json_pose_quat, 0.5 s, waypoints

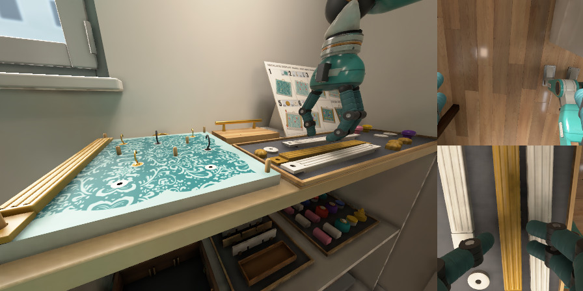R 381 -373 856, 0 0 -100, -100 -1 0, 32, tips 0 -25 146, 12 24 146, -12 24 146. L 330 396 954, -2 8 -100, 2 -100 -8, 126, tips 0 75 145, 12 -74 147, -12 -74 147. Base. Head -23 17. Camera 178 -36 923, 88 -37 -30, -39 -92 0
{"right": {"position": [0.381, -0.373, 0.856], "rotation": [0.002, 0.712, -0.702, 0.000], "gripper": 0.032, "thumb": [0.000, -0.025, 0.146], "index": [0.012, 0.024, 0.146], "middle": [-0.012, 0.024, 0.146]}, "left": {"position": [0.330, 0.396, 0.954], "rotation": [0.038, -0.999, -0.012, 0.008], "gripper": 0.126, "thumb": [0.000, 0.075, 0.145], "index": [0.012, -0.074, 0.147], "middle": [-0.012, -0.074, 0.147]}, "base": [0.000, 0.000, 0.000], "head": [-0.399, 0.299]}

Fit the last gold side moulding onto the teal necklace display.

{"right": {"position": [0.389, -0.376, 0.831], "rotation": [0.000, 0.709, -0.705, 0.004], "thumb": [0.000, -0.025, 0.145], "index": [0.012, 0.024, 0.147], "middle": [-0.012, 0.024, 0.147]}, "head": [-0.396, 0.300]}
